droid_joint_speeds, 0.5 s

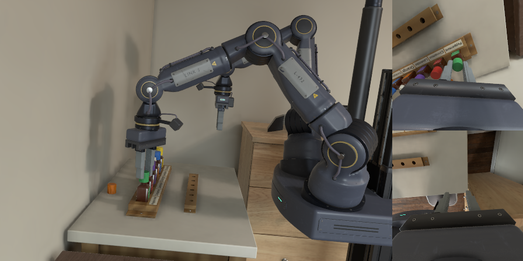R joints -37 6 -43 115 -19 60 4, 358 -283 173, 0 0 -100, 0 -100 0, 40. L joints -34 56 -48 74 20 63 141, 570 158 98, 0 0 -100, 51 86 0, 25. Torso joints 497. Base. Camera 434 1077 383, 1 -99 -17, -100 -2 8

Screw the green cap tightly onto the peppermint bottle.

[0.00, -0.01, 0.00, 0.00, 0.00, 0.00, 0.00, 0.64, 0.18, -0.16, 0.40, 0.00, -0.40, -0.04, -1.50, 0.86, 0.000, 0.000, 0.000, 0.000]
